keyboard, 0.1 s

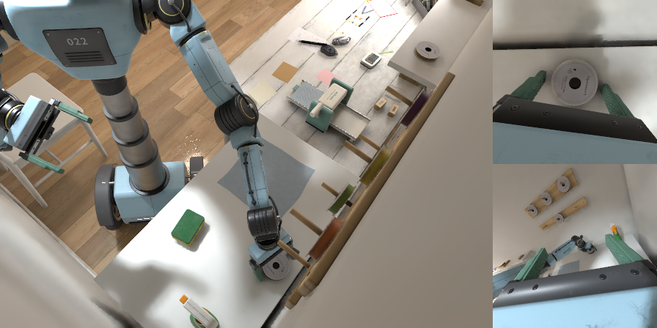R -339 657 409, 91 7 -41, -41 32 -86, 110. L 135 1049 255, 25 92 -30, -79 2 -61, 104. Camera 1965, 4 87 49, 100 -5 0

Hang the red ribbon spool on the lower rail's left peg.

L> x29
